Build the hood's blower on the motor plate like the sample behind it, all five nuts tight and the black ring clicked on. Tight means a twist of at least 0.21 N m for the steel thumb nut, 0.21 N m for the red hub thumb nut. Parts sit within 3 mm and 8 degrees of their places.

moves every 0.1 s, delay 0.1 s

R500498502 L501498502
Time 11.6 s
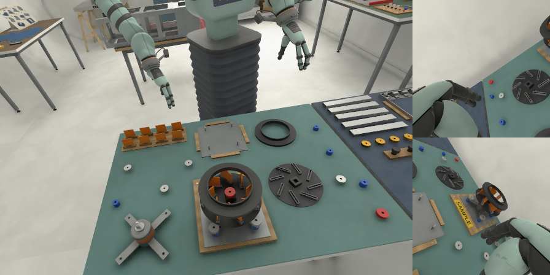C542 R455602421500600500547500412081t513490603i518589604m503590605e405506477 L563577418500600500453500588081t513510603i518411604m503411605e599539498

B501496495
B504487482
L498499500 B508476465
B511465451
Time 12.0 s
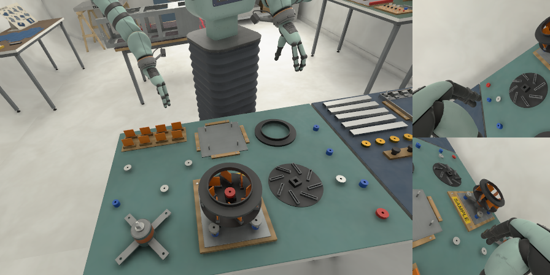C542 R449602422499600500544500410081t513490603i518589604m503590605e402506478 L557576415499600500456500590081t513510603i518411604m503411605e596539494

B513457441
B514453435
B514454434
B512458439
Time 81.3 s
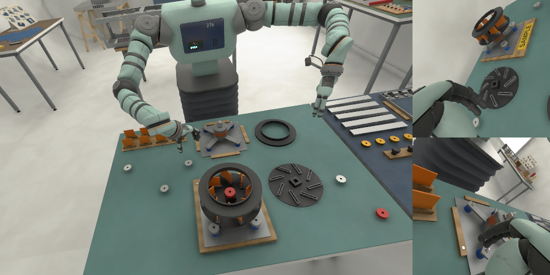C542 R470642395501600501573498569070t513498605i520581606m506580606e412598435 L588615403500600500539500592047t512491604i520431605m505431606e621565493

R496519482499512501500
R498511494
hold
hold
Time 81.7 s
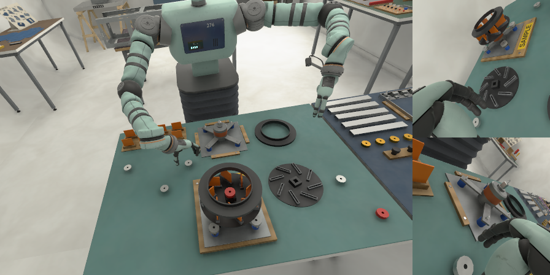C542 R468648387500600501583499556070t513498605i520581606m506580606e417599435 L588616403500600500539500592047t512491604i520431605m505431606e621565493

R500499501499500500500
R500499501
hold
Rt500502500i500499500m500498500
R499500501t500504500i500496500m500496500
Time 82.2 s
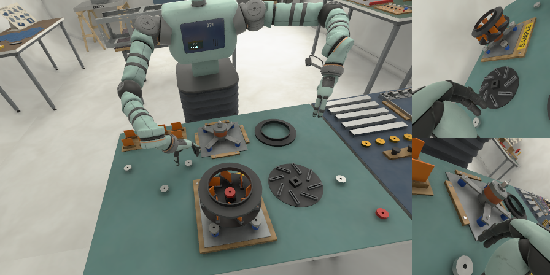C542 R469648387500600500583500556070t513498605i520581606m506580606e417599435 L588616403500600500539500592047t512491604i520431605m505431606e621565493

R499501501t500504500
R500502501t500504500i500497500m500495500
R500504501t500504500i500497500m500496500
R500505502t500504500i500497500m500495500
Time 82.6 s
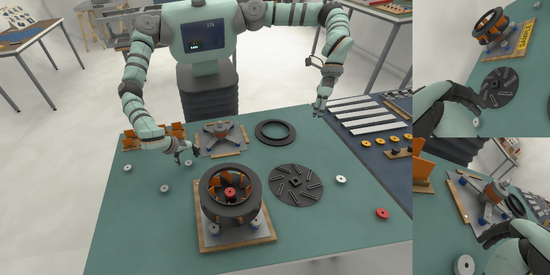C542 R469650387500600500583500556061t513503605i520577606m506576606e417599435 L588616403500600500539500592047t512491604i520431605m505431606e621565493

R499504502t500504500i500497500m500495500
R499504501t500504500i500497500m500495500
R499504501t500504500i500497500m500495500
R499503501t500504500i500496500m500495500
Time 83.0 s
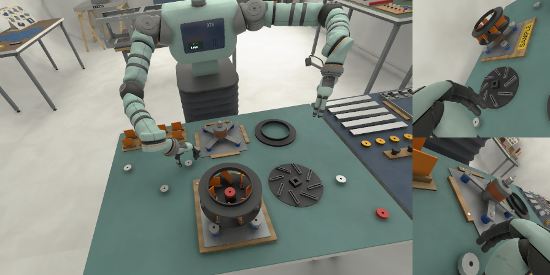C542 R469652387500600500583500556052t513507605i520573606m506570606e418600435 L588616403500600500539500592047t512491604i520431605m505431606e621565493

R499503501t500504500m500494500
R499502501t500504500i500496500m500494500
R499501501t500504500i500496500m500494500
R500501502t500504500i500496500m500494500
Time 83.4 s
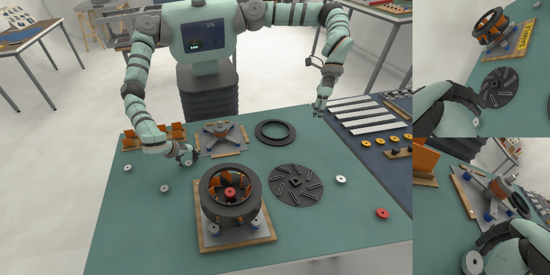C542 R469654387500600500583500556042t513511605i520569606m506563606e419601436 L588616403500600500539500592047t512491604i520431605m505431606e621565493

Rt500504500i500495500m500494500
R499499501t500504500i500495500m500494500
Rt500504500i500494500m500494500
Rt500504500i500494500m500494500
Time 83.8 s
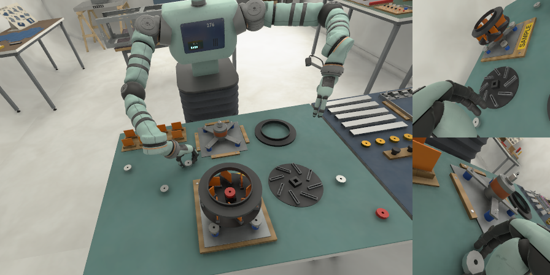C542 R469655387500600500583500556032t513516605i520563606m506556606e419601436 L588616403500600500539500592047t512491604i520431605m505431606e621565493

Rt500505500i500494500m500494500
R499497502t499500500i500494500m500499499
R501490505500498500500i500494500
R503482511500496500500i500494500
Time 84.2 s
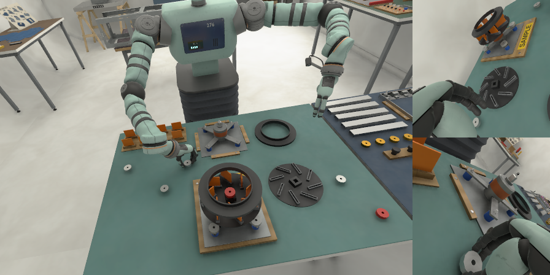C542 R469654387500600500583500556025t513517605i520556606m506553606e419601436 L588616403500600500539500592047t512491604i520431605m505431606e621565493

R508477525500489500500i500494500
R513477539500483500500i500494500
R516479548500479500500i500493499
R518482552501476500500i500493499
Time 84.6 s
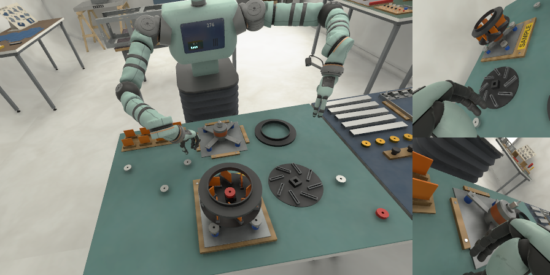C542 R473645399500600499571501571022t512517605i520549606m506553605e413601437 L588616403500600500539500592047t512491604i520431605m505431606e621565493

R519485553501475500500i500494500
R520487553501476500500t501505499i500499500m500499500
R519490552502477500500t501510499i500499499m500497499
R516494547502478500500t500507500i500497499m500495500
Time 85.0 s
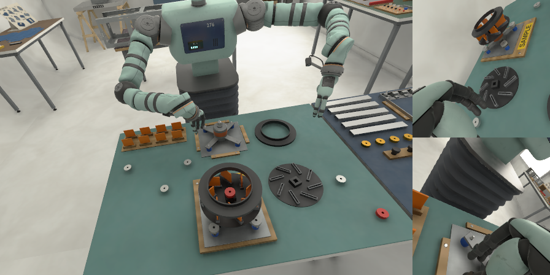C542 R481639422500600499541501591017t513519604i520544606m506553605e412601437 L588616403500600501539500592047t512491604i520431605m505431606e621565493

R511502534501484499500t500506500
R506508520501491499500t500504500m500496500
R503507509t500505500m500495500
R500503503t500505500m500495500
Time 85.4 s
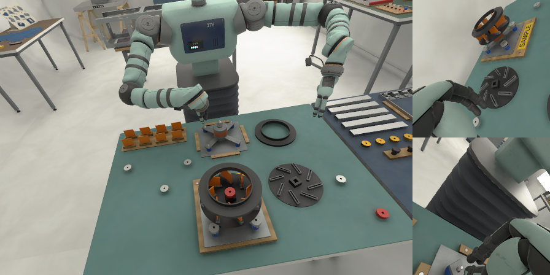C542 R485641435500600500522500598005t513526604i519539605m506548605e416602437 L588616403500600500539500592047t512491604i520431605m505431606e621565493

R499500501500500500500t500505500m500495500
Rt500505500m500496500
Rt500505500
Rt500505500
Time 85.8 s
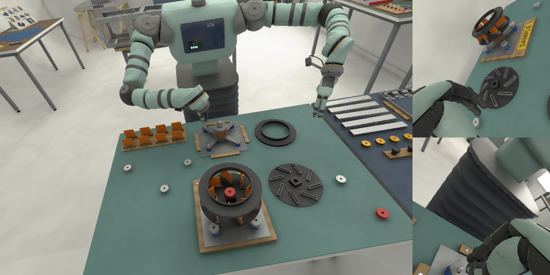C542 R485641435500600500522500598000t513531605i520540605m506542605e416603438 L588616403500600500539500592047t512491604i520431605m505431606e621565493

hold
Rt500506498i500499500m499497499
Rt500504498m500498499
R499500500m500498499
Rt500504498
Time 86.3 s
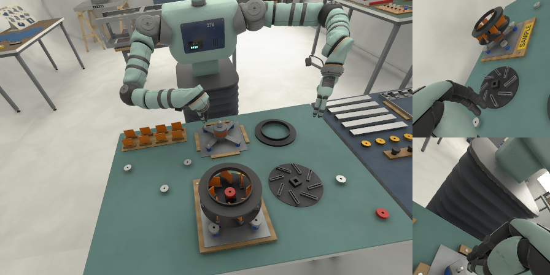C542 R485641435500600500522500598000t513534604i520541605m505541605e416603438 L588616403500600500539500592047t512491604i520431605m505431606e621565493

R499499501t500504499
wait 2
Rt500502499i500501500m500501500
Rt500491501i502511502m500512502
Rt500480501i500523501m501523501
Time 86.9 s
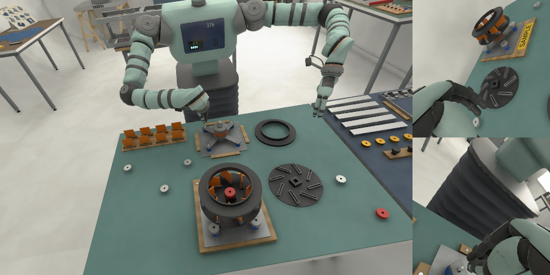C542 R485642435500600500522500598000t513534604i520542605m506542605e416603438 L588616403500600500539500592047t512491604i520431605m505431606e621565493

R499498501t500477500i501523500m500526500
R499497501i500519499
R499496501i499511499m499509499
R498490499
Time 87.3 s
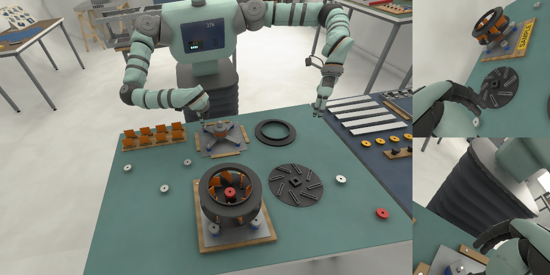C542 R485641435500600500522500598042t513512605i521566606m506568606e416603437 L588616403500600500539500592047t512491604i520431605m505431606e621565493

R496483495500501500500t500498500
R491485481500505500500e496491496
R485491466500510500500
R480499454500513500500
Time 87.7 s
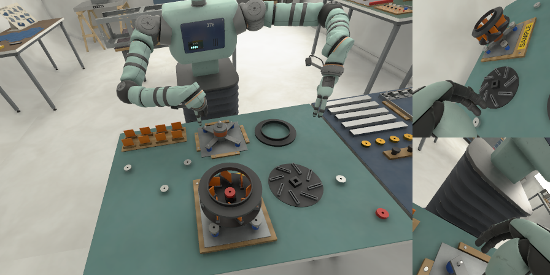C542 R483636429500600500527500596047t513510604i520569606m505569605e415600436 L588616403500600500539500592047t512491604i520431605m505431606e621565493

R478504448500514500500
R477508447499515500500
R478510447499515500500
R479513449499514500500
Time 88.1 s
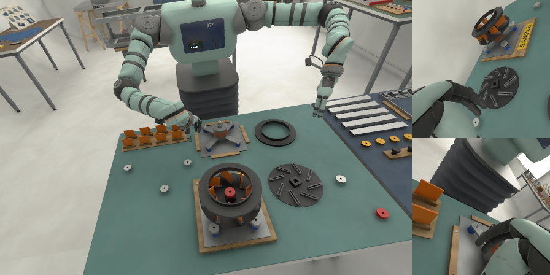C542 R474639405500600501547499588047t513509604i520569606m505569605e414596434 L588616403500600500539500592047t512491604i520431605m505431606e621565493

R481517455498512500500
R486518470498509501500
R492517486499505501500
R497510495
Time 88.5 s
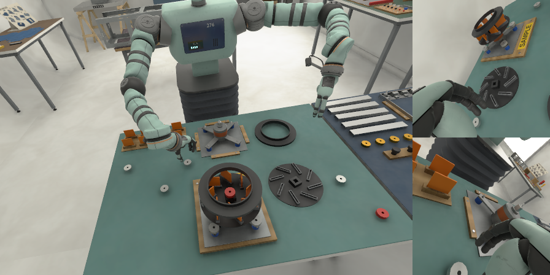C542 R468646388500600501561499579047t513509604i520569606m505569605e422594432 L588616403500600500539500592047t512491604i520431605m505431606e621565493

hold
hold
R499499502
hold
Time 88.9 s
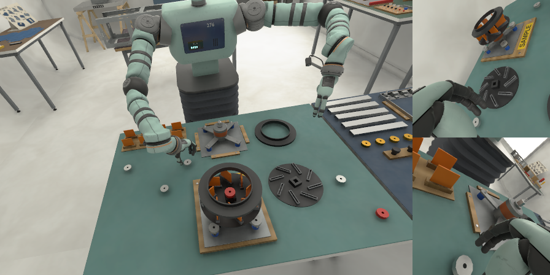C542 R468648388500600500561500579047t513509604i520569606m505569605e425594432 L588616403500600500539500592047t512491604i520431605m505431606e621565493

hold
R499503502t500506500i500496500m500495500
R499508502
R499510502i500495500m500495500
R499510502t500504500i500495500m500495500
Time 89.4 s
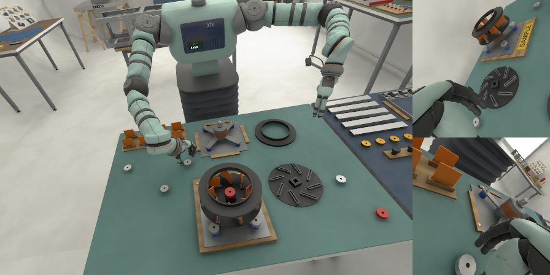C542 R468651388500600500561500579041t513513605i520567606m505566605e425595432 L588616403500600500539500592047t512491604i520431605m505431606e621565493

R499508501t500504500i500494500m500495500
R499504501t500504500i500494500m500495500
Rt500504500i500494500m500495500
R499499502t500504500i500494500m500495500
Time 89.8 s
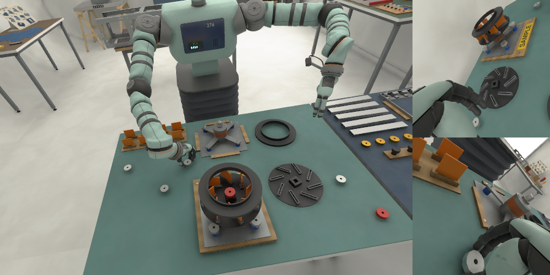C542 R468655388500600500561500579030t513517605i520561606m505560605e428596432 L588616403500600500539500592047t512491604i520431605m505431606e621565493

Rt500504500i500494500m500495500
Rt500499500i500493500m500497500
Rt500502499i500498499m500499499
Rt500508499i499497499m500498499
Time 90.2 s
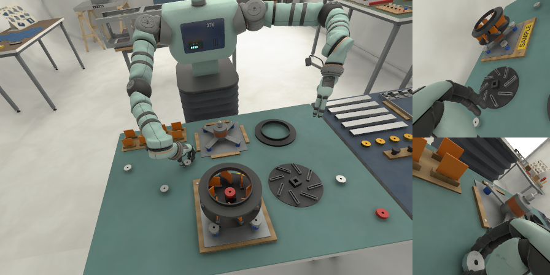C542 R468655388500600500561500579024t513519605i520555606m505556606e427596432 L588616403500600500539500592047t512491604i520431605m505431606e621565493

R500494503499499500500t501513497i499497498m500497498
R501485506499498500500
R505479517500496500500i499495499m500495499
R511476532501492499500t501510498i499494499
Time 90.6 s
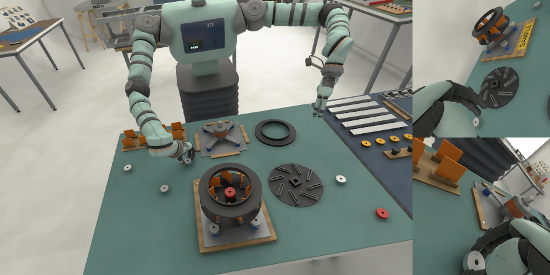C542 R468652389500600499560501580022t513521604i520555605m505556605e425596432 L588616403500600500539500592047t512491604i520431605m505431606e621565493

R516478544501489499500t501510498i499493498m500493498
R518481550501487500500t501511498
R519484552501486500500
R520486552501486500500t501512497
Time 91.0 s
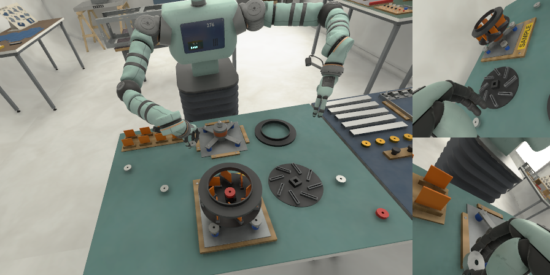C542 R474643406500600499547501588022t513520604i520554605m506555605e415599435 L588615403500600500539500592047t512491604i520431605m505431606e621565493

R520488551501486499500
R519492549501487499500
R515499540501489500500e509509503
R509506526501493500500
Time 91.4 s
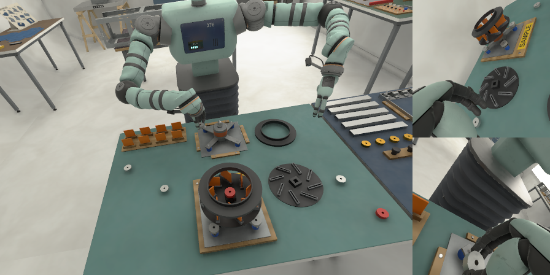C542 R482639428500600499528501596022t513520604i520554605m506555605e414600436 L588616403500600500539500592047t512491604i520431605m505431606e621565493

R505508514
R501505505501499500500
hold
R499499501
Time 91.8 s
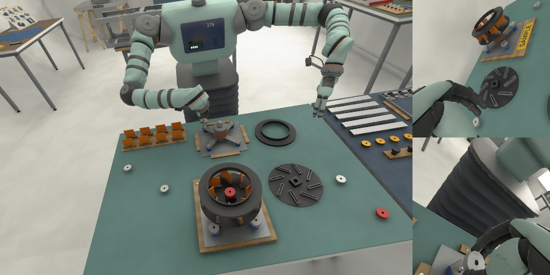C542 R485642435500600500522500598022t513520604i520554605m506555605e416604438 L588616403500600500539500592047t512491604i520431605m505431606e621565493

hold
hold
hold
R499505501
R499512501
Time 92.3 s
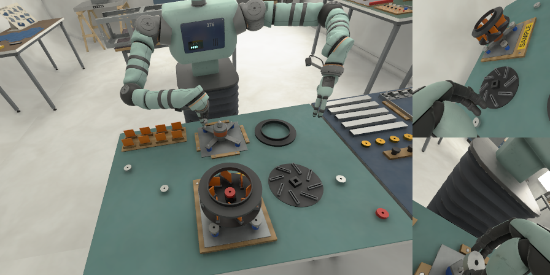C542 R485642435500600500522500598022t513520604i520554605m506555605e416604438 L588616403500600500539500592047t512491604i520431605m505431606e621565493

R499512501
R499508501
R498504501
hold
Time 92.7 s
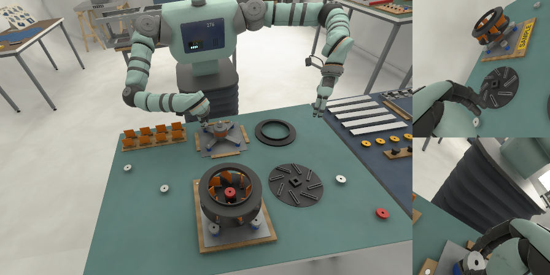C542 R485647435500600500522500598022t513520604i520554605m506555605e417607440 L588616403500600500539500592047t512491604i520431605m505431606e621565493

hold
R499500501500507499500
R499500501500517499500
R499499501500531500500e482515517
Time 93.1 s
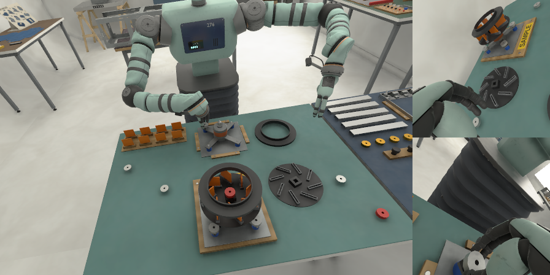C542 R485647435501600500529500596022t513520604i520554605m506555605e416607441 L588616403500600500539500592047t512491604i520431605m505431606e621565493

R499500501500543500500
R499500501500549500500i499495499
R499500500500550500500e477519532
R499500500500550500500
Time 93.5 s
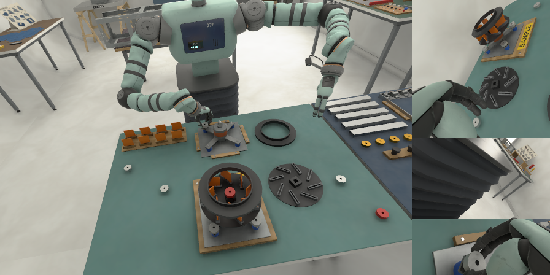C542 R485647435500600500581500559022t512521604i520554605m506556605e406614450 L588615403500600500539500592047t512491604i520431605m505431606e621566493

R499500500500550500500e486519533
R499500500499550500500
R499500500499549500500e500522533
R499500500499549499500t503511498m499493498
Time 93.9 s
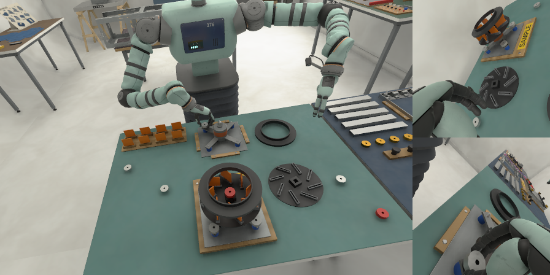C542 R486647435499600500599501489022t512521604i520555605m506556605e399622463 L588616403500600500539500592047t512491604i520431605m505431606e621566493

R499500500500550499500e520527534
R499500500500550500500
R499500500499550500500
R498500501499550501500
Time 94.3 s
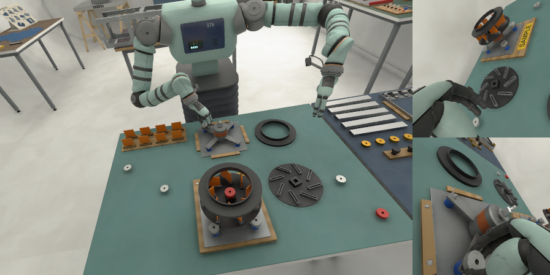C542 R486647434500600500566500425022t514521604i520555605m505555605e407633477 L588616403500600500539500592047t512491604i520431605m505431606e621566493

R498500501500550501500e548515524
R498500501500550500500e549508518
R498500500499548500500
R498500501499540501500t499512497m500494498e548501519
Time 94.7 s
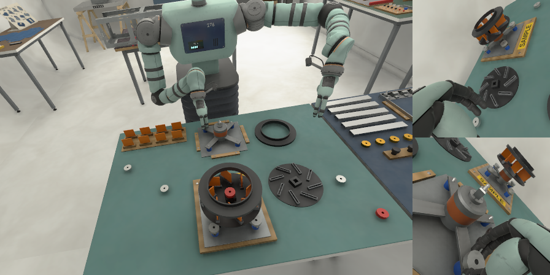C542 R485647434501600501497501400022t515521605i520555606m505555605e427640490 L588616403500600500539500592047t512491604i520431605m505431606e621566493

R499499502500529501500e531497506
R499499501500516501500
hold
hold
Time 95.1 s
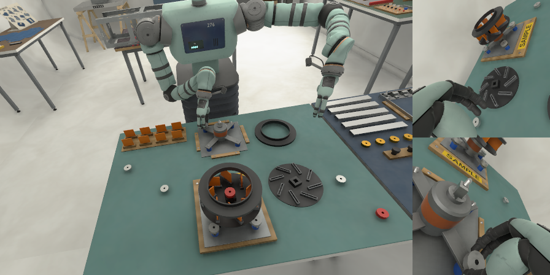C542 R485647434500600501462500407022t513521605i520554605m505555605e442640496 L588616403500600500539500592047t512491604i520431605m505431606e621566493

hold
R499500502t500509498i499496499m500496499
Rt500503500i500499500m500498500e495500495
R499500502500499500500t500499500i500501500m500501500
R499500501500497500500t500498500i500501500
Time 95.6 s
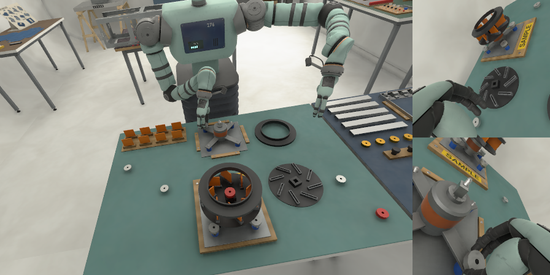C542 R485647434499600500462500408022t513521604i520555606m505556606e442640495 L588616403500600500539500592047t512491604i520431605m505431606e621566493

R499499501500494500500t500498500i500501500m500502500
R499499501500489499500t500497500i500502500m500502500e481501488
R499499501500476499500t500495500i500507500m500506500
R499499501500464500500i499507500
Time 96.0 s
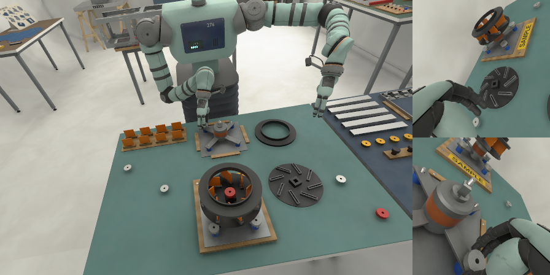C542 R485648434500600500471500404027t514518605i521557606m505558606e437640492 L588616403500600500539500592047t512491604i520431605m505431606e621566493

R499498500500454500500t499498500e432480454
R499498500501448500500
R498498501501445500500
R499498501501444499500
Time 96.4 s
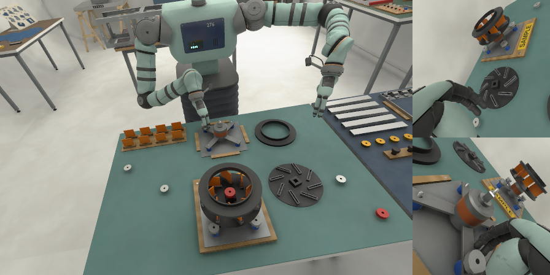C542 R485648434498600499535500406036t513515605i520564606m505563606e411632474 L588615403500600500539500592047t512491604i520431605m505431606e621566493

R499498501501444499500i500499500
R499498501501445499500
R499497500501445499500e486462470
R499497499501445499500
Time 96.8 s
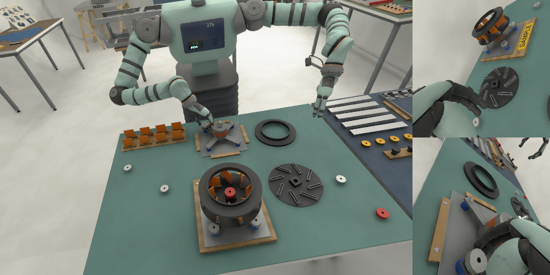C542 R485648435498600499593501463036t513515605i520564606m505563606e393613457 L588616403500600500539500592047t512491604i520431605m505431606e621566493

R500498499501445499500e512478471
R501498500501445499500
R501497501501445499500
R500497501501444499500
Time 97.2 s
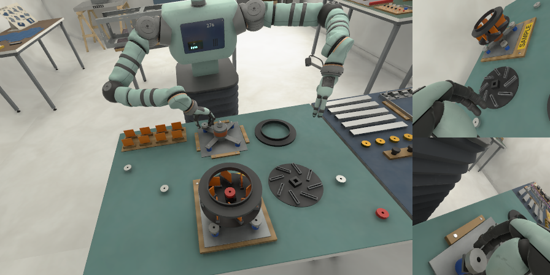C542 R485648435499600499590501544036t513515605i520563606m505563606e397603445 L588616403500600500539500592047t512491604i520431605m505431606e621566493

R500498501501444500500
R500498501500444500500
R500498501500444500500
R500498501500444500500
